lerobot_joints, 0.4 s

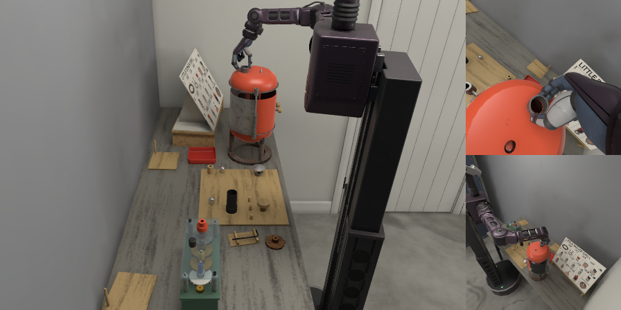R joints 97 91 -104 83 107 -68 -25, 379 -490 420, -31 6 -95, 92 28 -28, 29, tips 14 22 105, 20 63 105, 6 63 104, -9 36 47, -19 35 43. Torso joints 918. Base. Camera 135 1104 983, 15 -84 -52, -98 -19 3
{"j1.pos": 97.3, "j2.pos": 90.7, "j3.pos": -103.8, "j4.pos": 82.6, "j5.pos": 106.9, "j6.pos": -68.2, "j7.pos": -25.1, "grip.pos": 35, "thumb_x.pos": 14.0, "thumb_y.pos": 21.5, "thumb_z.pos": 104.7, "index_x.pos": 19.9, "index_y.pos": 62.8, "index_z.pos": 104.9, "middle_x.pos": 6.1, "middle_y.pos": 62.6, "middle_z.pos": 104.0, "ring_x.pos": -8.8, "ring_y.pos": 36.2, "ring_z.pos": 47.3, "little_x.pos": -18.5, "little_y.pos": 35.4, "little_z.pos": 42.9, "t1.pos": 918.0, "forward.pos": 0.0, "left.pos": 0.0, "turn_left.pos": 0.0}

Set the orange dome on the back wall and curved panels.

{"j1.pos": 96.0, "j2.pos": 90.0, "j3.pos": -104.5, "j4.pos": 81.4, "j5.pos": 108.1, "j6.pos": -67.0, "j7.pos": -26.2, "grip.pos": 16, "thumb_x.pos": 16.9, "thumb_y.pos": 49.5, "thumb_z.pos": 93.7, "index_x.pos": 17.6, "index_y.pos": 43.5, "index_z.pos": 99.3, "middle_x.pos": 6.0, "middle_y.pos": 52.9, "middle_z.pos": 101.2, "ring_x.pos": -9.1, "ring_y.pos": 35.5, "ring_z.pos": 47.0, "little_x.pos": -18.2, "little_y.pos": 35.5, "little_z.pos": 42.9, "t1.pos": 918.3, "forward.pos": 0.0, "left.pos": 0.0, "turn_left.pos": 0.0}
